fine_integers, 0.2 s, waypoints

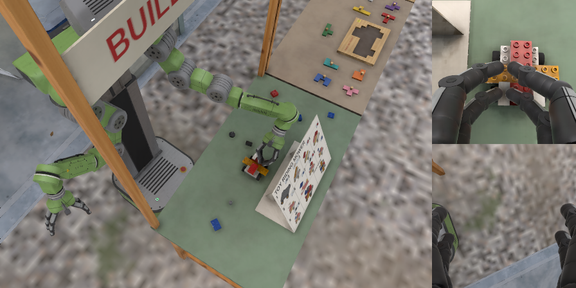R 158 -501 144, 20 -29 -94, -20 -95 25, 126, tips 18 -74 147, 18 74 147, -18 74 147, -18 -74 147. L 625 208 81, 3 -61 -79, -100 -6 0, 3, tips 18 11 146, 18 -8 146, -18 -9 147, -18 10 147. Base. Camera 836 -427 1387, -29 39 -87, 80 60 0
15850,-50148,14372,28395,-2566,3301,12610,1842,-7384,14667,1842,7367,14673,-1842,7366,14673,-1842,-7366,14673,62510,20758,8070,18989,-17904,6526,267,1843,1064,14642,1842,-803,14600,-1842,-871,14665,-1842,1010,14668,0,0,0

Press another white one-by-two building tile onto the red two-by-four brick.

15847,-50159,14367,28390,-2566,3309,12610,1842,-7381,14669,1842,7362,14674,-1842,7362,14675,-1842,-7362,14674,62515,20762,8283,18971,-17888,6544,1301,1843,1495,14688,1842,-1463,14661,-1842,-1584,14666,-1842,1572,14667,8,4,-1
